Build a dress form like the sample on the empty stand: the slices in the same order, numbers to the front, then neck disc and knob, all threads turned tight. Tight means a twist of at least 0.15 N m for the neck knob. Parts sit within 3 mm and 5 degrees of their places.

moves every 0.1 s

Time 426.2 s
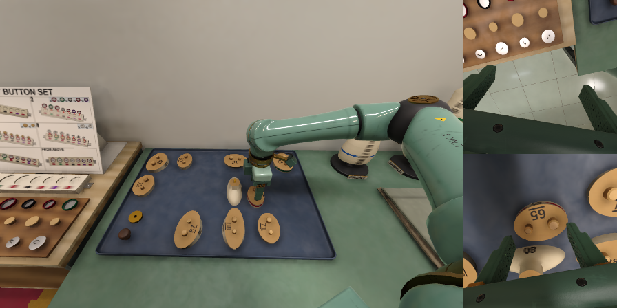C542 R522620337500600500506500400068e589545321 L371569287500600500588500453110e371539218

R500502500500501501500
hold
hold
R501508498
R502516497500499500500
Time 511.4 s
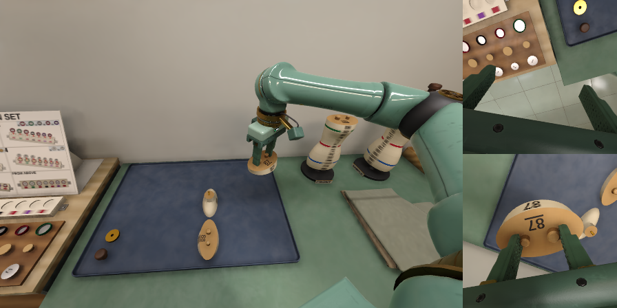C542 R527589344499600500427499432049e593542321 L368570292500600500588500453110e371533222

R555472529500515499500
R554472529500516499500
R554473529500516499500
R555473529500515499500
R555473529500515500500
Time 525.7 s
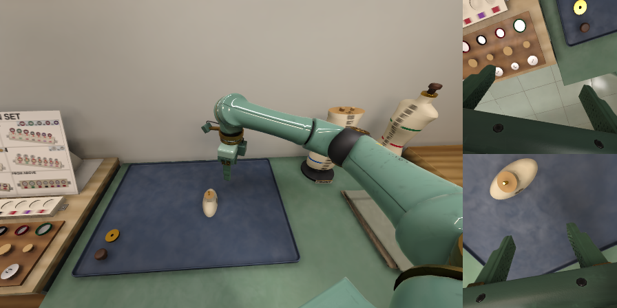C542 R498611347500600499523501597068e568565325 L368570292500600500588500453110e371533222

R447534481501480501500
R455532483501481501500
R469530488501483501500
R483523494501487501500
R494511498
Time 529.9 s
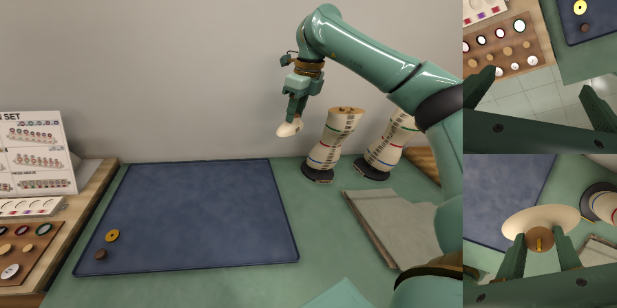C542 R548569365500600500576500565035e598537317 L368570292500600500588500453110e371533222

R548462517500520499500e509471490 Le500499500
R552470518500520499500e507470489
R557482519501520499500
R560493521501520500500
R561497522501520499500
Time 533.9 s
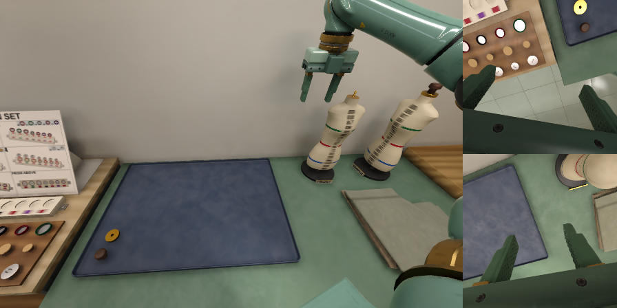C542 R562557369501600501600499497060e601525314 L368570292500600500588500453110e371533222

R451539482499504501500
R450538482500503501500
R451538482500503501500
R451539482500503501500
R451539483500504501500
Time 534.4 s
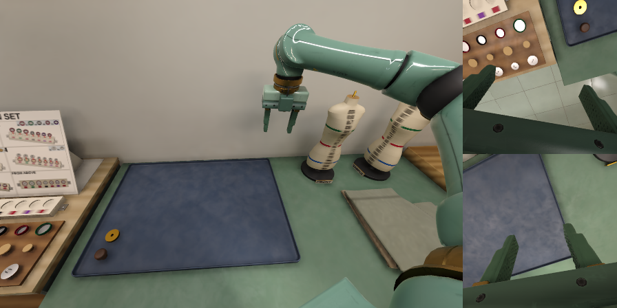C542 R534579359501600501599499490060e593531320 L368570292500600500588500453110e371533222

R451539483500504501500
R451539482500503501500e469511514
R450539482500503501500
R450538482500503501500
R451539482500503501500
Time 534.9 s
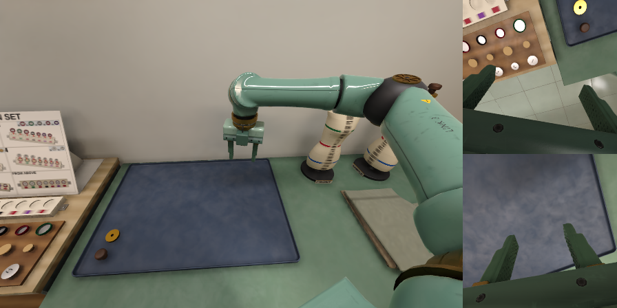C542 R510598351501600500599499484060e575538327 L368570292500600500588500453110e371533222

R451539482500504501500
R456535483500503501500
R464527486501503501500
R476518491
hold
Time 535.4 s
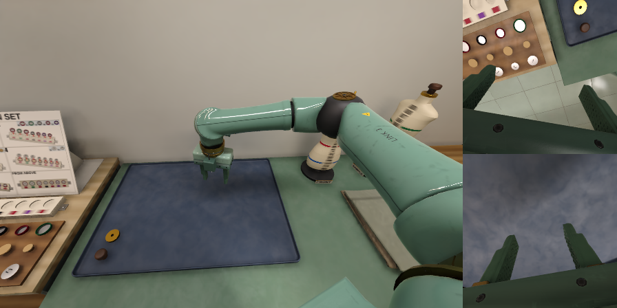C542 R488616343501600500598499478060e556547329 L368570292500600500588500453110e371533222

R498502499
R500500500500500501500
hold
B501501504
B502505518
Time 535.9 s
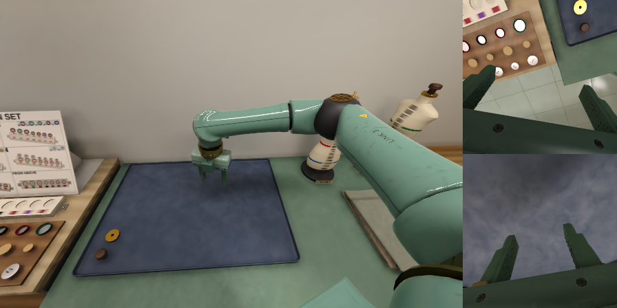C542 R487616343500600500598500478060e555548329 L368570292500600500588500453110e371533221

B504510536
B506514550
B506516556
B505515553
B505512542
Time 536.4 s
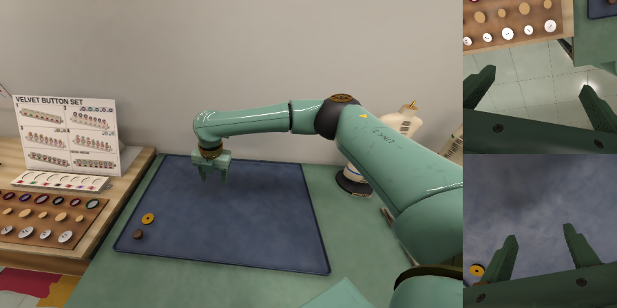C542 R487616343500600500598500478060e557548329 L368570292501600500588500453110e372533222

B503507524
hold
hold
hold
hold
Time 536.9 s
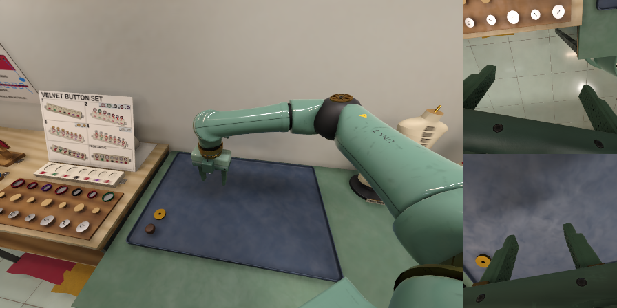C542 R487616343500600500598500478060e556548329 L368570292500600500588500453110e371533222

R497500499
R487505495500501500500
R474510491500502500500
R463514487500503500500
R457516485500503500500
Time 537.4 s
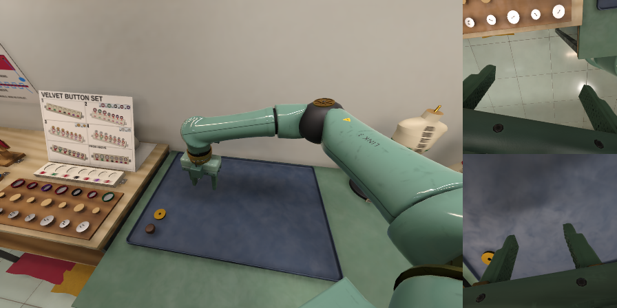C542 R477620340500600500597500475060e546550328 L368570292500600500588500453110e371533222

R455517484500503500500
R455517484500503501500
R456517484501504501500
R455517484501504501500
R455518484500503501500
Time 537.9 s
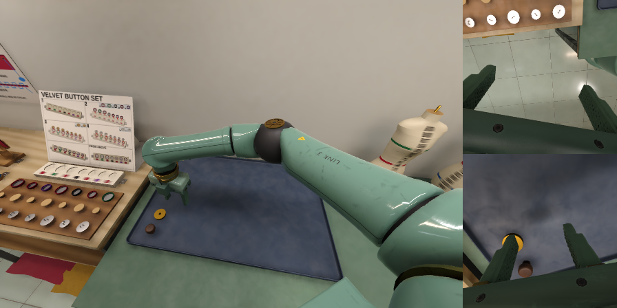C542 R453630331501600500595499469060e522558319 L368570292500600500588500453110e371533222

R457519485500503501500
R469520489501503501500
R482520494501503501500
R493513498
hold
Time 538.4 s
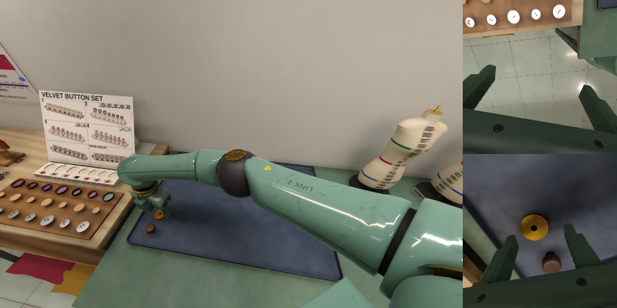C542 R439640326500600499594499465060e505565305 L368570292500600500588500453110e371533222

R500500501
hold
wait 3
R500499500
hold
R500499499
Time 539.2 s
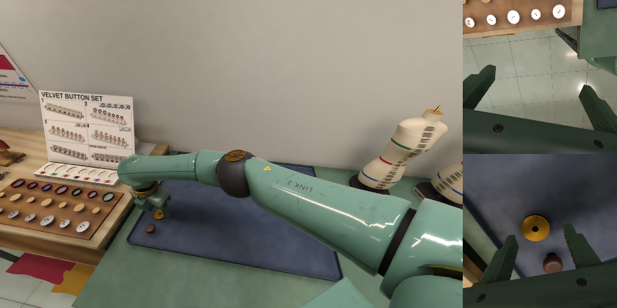C542 R439640327500600500594500465060e505565305 L368570292500600500588500453110e371533222

R500499499
hold
hold
R498503502
R497507505
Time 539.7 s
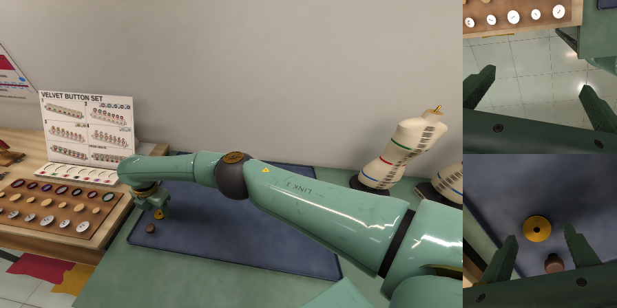C542 R439640327500600500594500465060e504565304 L368570292500600500588500453110e371533222

R498512503
R499514501
R500510500501500500500
hold
hold
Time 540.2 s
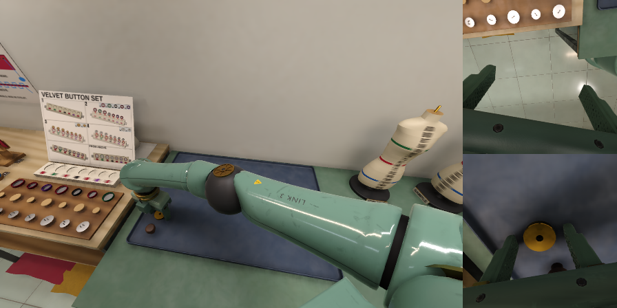C542 R438645328500600500594500465060e500568298 L368570292500600500588500453110e371533222

hold
R501499500500500500460
R501499500500500500460
R500499500500500500460
R500499500500500500490
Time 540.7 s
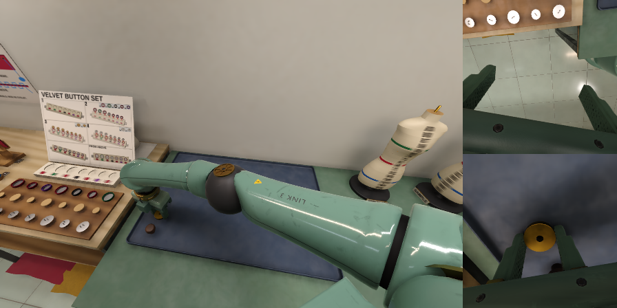C542 R438645328500600500594500465038e500568298 L368570292500600500588500453110e371533222

R500493499500500500490
R500482500500500500490
R504471501e516482524
R512464502e524477532
R526462506e537474539
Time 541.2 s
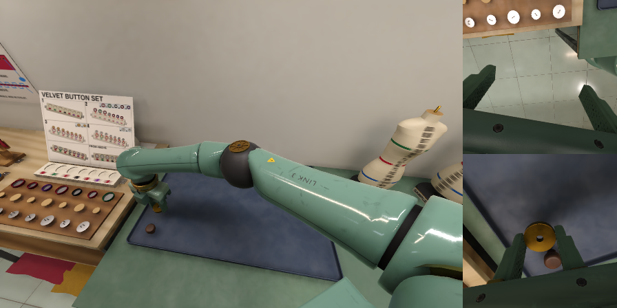C542 R441633329500600501594501465038e507561308 L368570292500600500588500453110e371533222

R542464511499501499500e550476541
R554466514e558477538
R557467515e559476530
R557467514499501499500
R556467514
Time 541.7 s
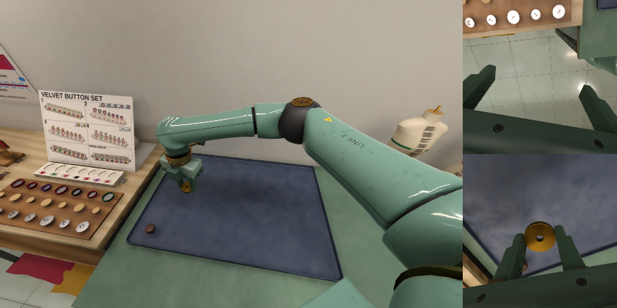C542 R466616336499600501593501463038e536548326 L368570292500600500588500453110e371533222

R556467515499501499500
R556467515
R557467515499501499500
R557467515
R556467515499501499500
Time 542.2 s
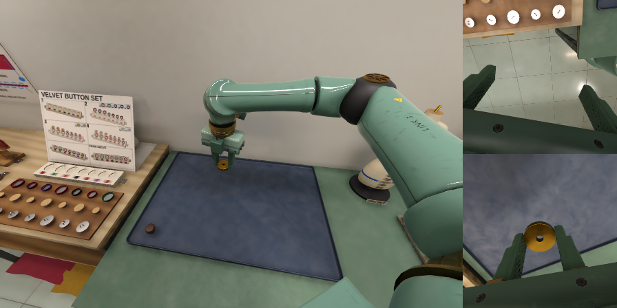C542 R498597344500600501592501462038e566538329 L368570292500600500588500453110e371533222

R556467514
R556467515500501499500
R556467515500502499500
R556467515
R556467515
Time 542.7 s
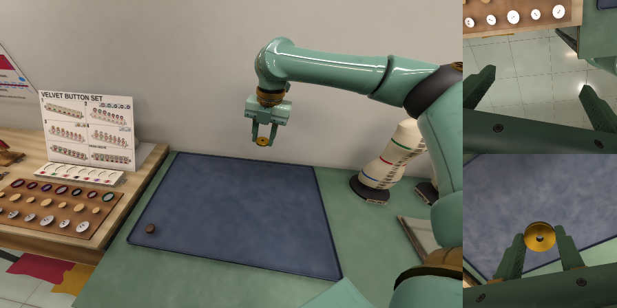C542 R525581352500600501592500460038e590531321 L368570292500600500588500453110e371533222

R556467515500501500500
R556467515e527490481
R556467515
R556466515500501499500
R557467515
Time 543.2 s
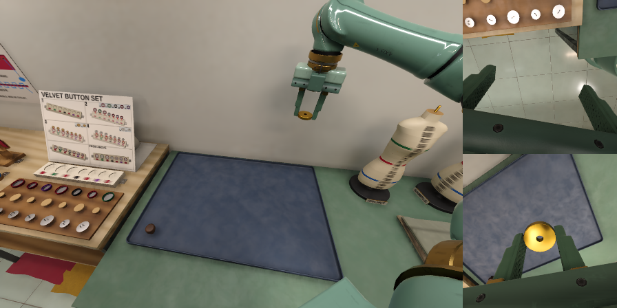C542 R554564360500600501591501458038e605527311 L368570292500600500588500453110e371533222

R557467515500501499500
R551470513
R540476511500501500500
R526484507500501499500
R512493503500501499500
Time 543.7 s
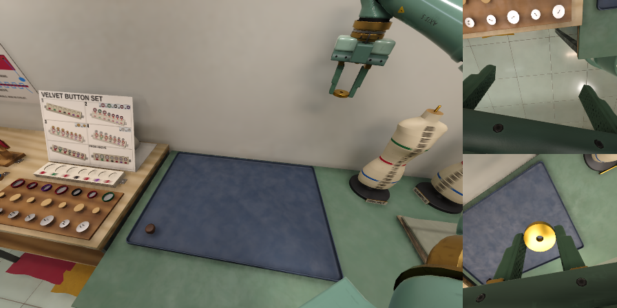C542 R578550366500600500590500457038e608524307 L368570292500600500588500453110e371533222

hold
hold
hold
B499498495
B497494481
B494490464
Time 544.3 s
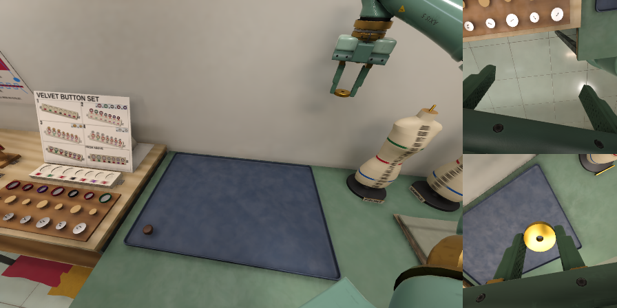C542 R578550366501600500590499457038e609524308 L368570292501600500588500453110e372533222

B493487455
B493487457
R500499499 B495491470
hold
hold
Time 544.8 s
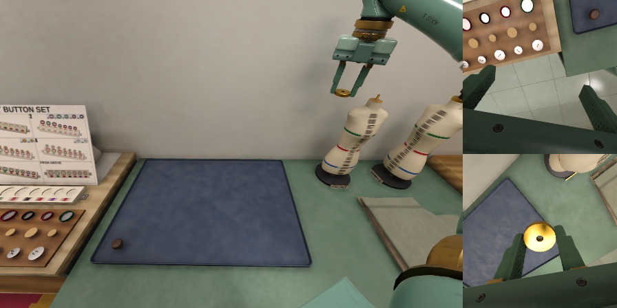C542 R578551366500600500590500457038e607524307 L368570292500600500588500453110e370533222

hold
hold
hold
hold
hold
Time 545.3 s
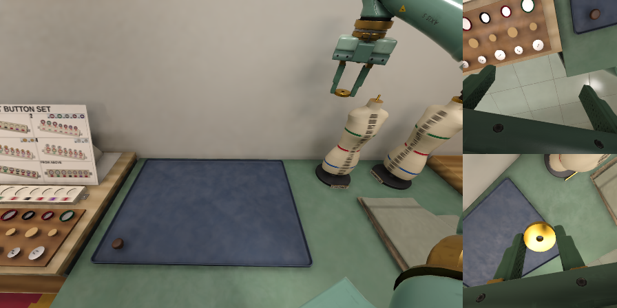C542 R578550366500600500590500457038e608524307 L368570292500600500588500453110e371533222

hold
hold
hold
R515499503
R531499508e504497495
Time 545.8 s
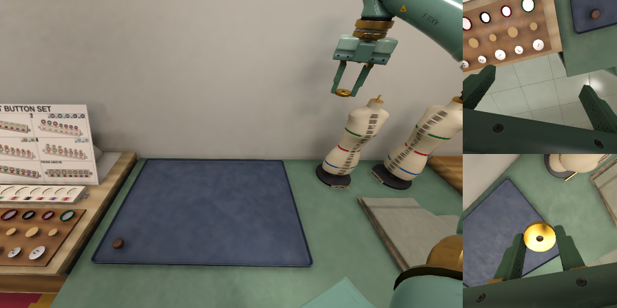C542 R580550367500600500590500457038e609524307 L368570292500600500588500453110e371533222

R544500511500501500500e504496495
R549499512e502499497
R551500513501501500500
R549500513
R542501511501501499500
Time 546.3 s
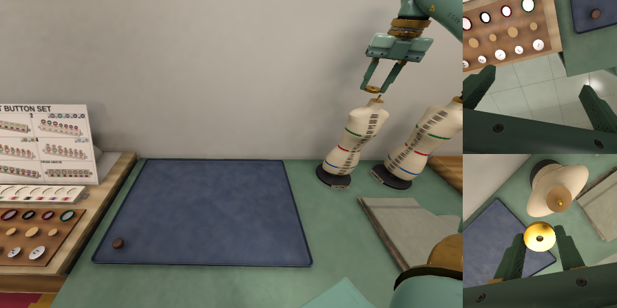C542 R603550373499600500589501455038e608523307 L368570292500600500588500453110e371533222

R532501508
R517500504
R505500501
hold
hold
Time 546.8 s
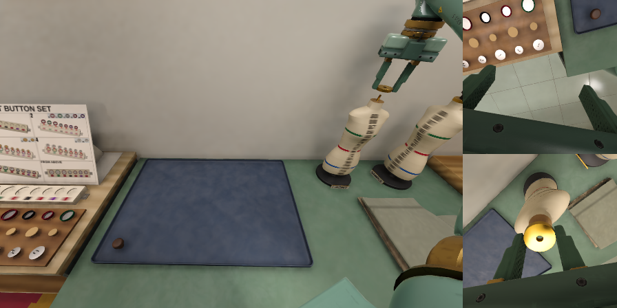C542 R614551376500600500589500455038e606523309 L368570292500600500588500453110e371533222

R501504499
R501509499
R500513499
R500514499
R500513499
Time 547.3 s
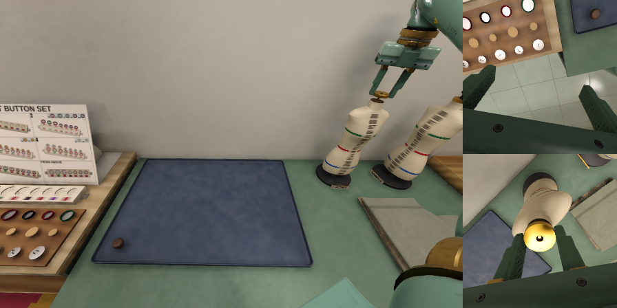C542 R614555375500600500589500455038e609526308 L368570292500600500588500453110e371533222

R500511499
R500506499
hold
hold
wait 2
R499500501
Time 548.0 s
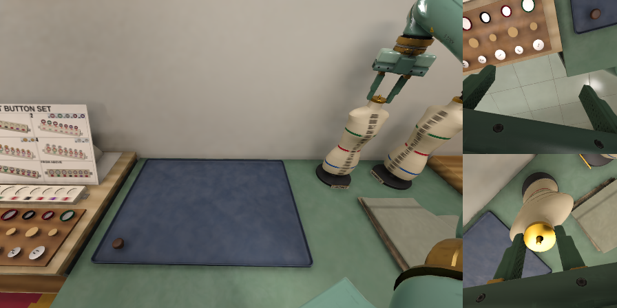C542 R614559375500600500589500455038e610528307 L368570292500600500588500453110e371533222

hold
hold
hold
R500500499500501500522
hold
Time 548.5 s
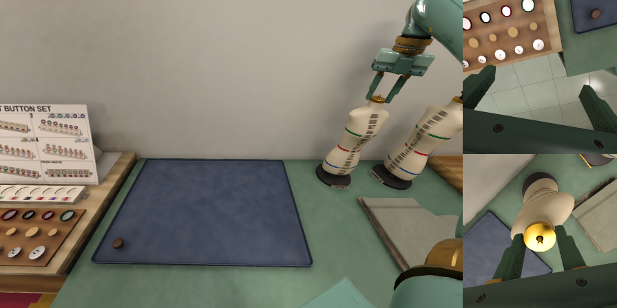C542 R613559376500600500589500454055e609528308 L368570292500600500588500453110e371533222

R500500500500500500500
hold
R500496499
R501482499
R498469498
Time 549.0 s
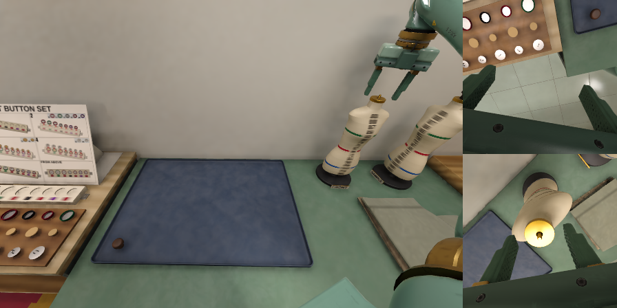C542 R613555375500600500589500454060e608526308 L368570292500600500588500453110e371533222

R481473494500498500500
R464487489500497500500
R450498486500496500500
R443505483499495500500
R439512482499495500500
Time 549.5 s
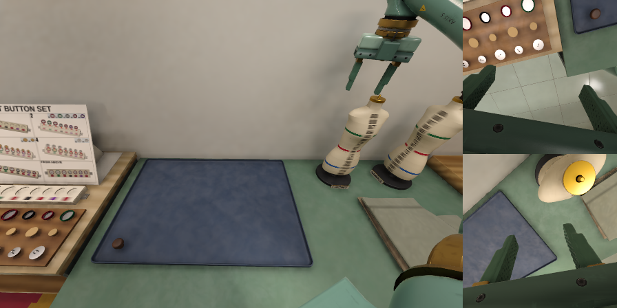C542 R590551369501600501592499461060e610524306 L368570292500600500588500453110e371533222

R439518482499495501500e501503500
R442526483499495501500e498503503
R445531483499495501500
R446534484499495501500
R445534484499495501500
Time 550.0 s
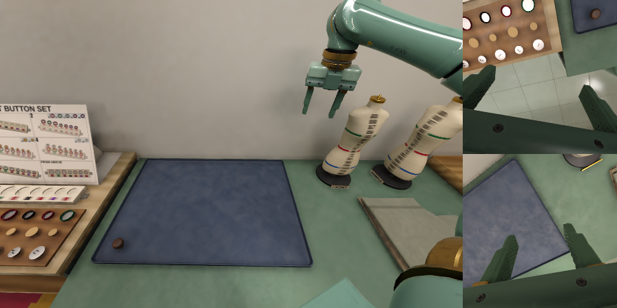C542 R561566361501600500595499469060e608526308 L368570292500600500588500453110e371533222

R445534484500494501500
R445534484500494501500
R445534484500495502500
R445534484500495502500
R446534484500495501500e468507520
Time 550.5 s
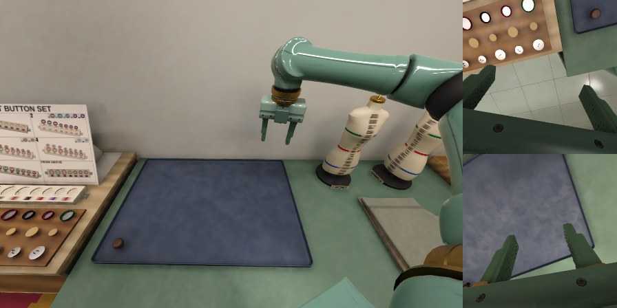C542 R532583353501600500598499478060e597530318 L368570292500600500588500453110e371533222

R445534483500495501500e463506520
R445534483500495501500
R445534484500494501500
R445533484500494501500
R445533484500495501500
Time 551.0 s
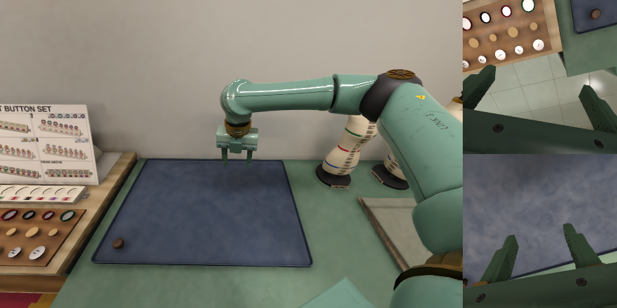C542 R506600345501600500599499487060e574536327 L368570292500600500588500453110e371533222

R445534483500495501500
R447533484500495501500
R455527486501495502500
R466521489501496502500
R482512494
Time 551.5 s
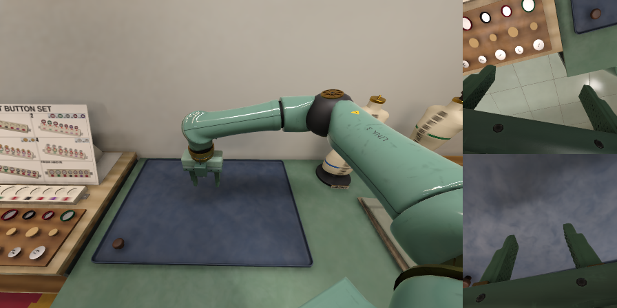C542 R480615338501600500600499496060e551545329 L368570292500600500588500453110e371533222

hold
hold
R500500499
hold
hold
B500500505
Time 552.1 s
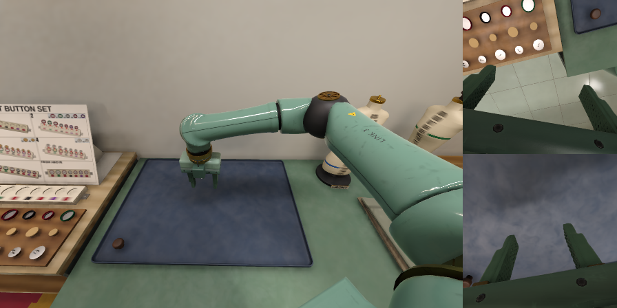C542 R479616338500600500600500496060e550546329 L368570292500600500588500453110e371533222

B498501518
B496503535
B494504549
B493505559
B493505562
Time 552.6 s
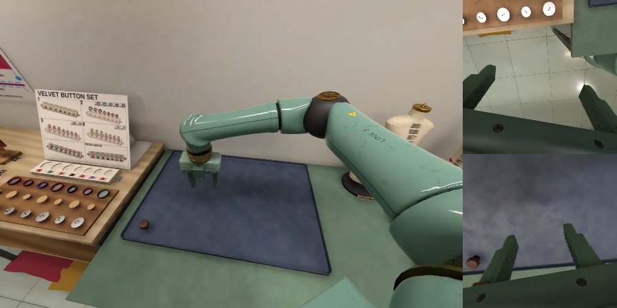C542 R479616338500600500600500496060e550546329 L368570292500600500588500453110e371533222

B494504557
B495503546
B497502530
hold
hold
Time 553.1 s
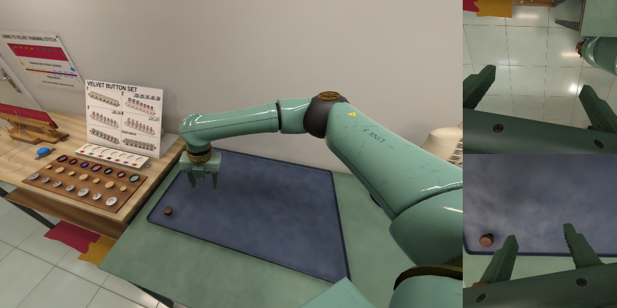C542 R480616338500600500600500496060e550546329 L368570292501600500588500453110e371533222

hold
hold
hold
R489505496500499500500
R477511493500497500500
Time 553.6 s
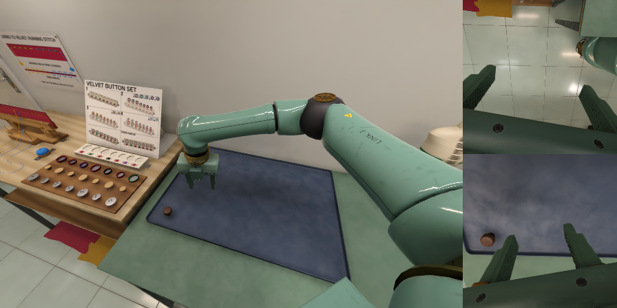C542 R476618337500600500600500497060e547547329 L368570292500600500588500453110e371533222

R467515490500496500500
R463516488500496500500
R462517487501496500500
R462518487501496501500
R461518487500496501500
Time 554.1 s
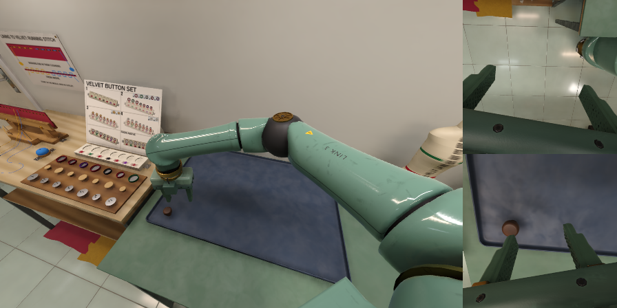C542 R459626331501600500600499504060e528555323 L368570292500600500588500453110e371533222

R463518488500496501500
R473520491501496501500
R485519495501497501500
R494511498
R498503500
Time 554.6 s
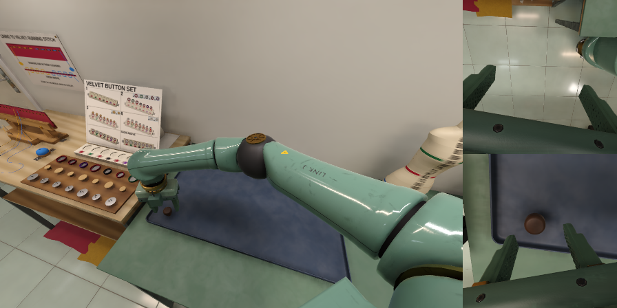C542 R447635327500600500599500510060e515562314 L368570292500600500588500453110e371533222

hold
hold
R498504504
R496508507
R497513504
R498514501
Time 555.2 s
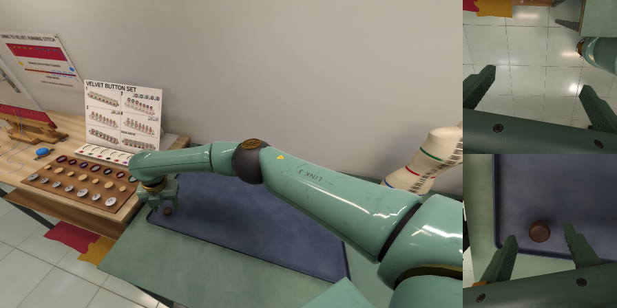C542 R445639329500600500599500510060e513564312 L368570292500600500588500453110e371533222

R500513500
R500509500
R501505500
hold
hold
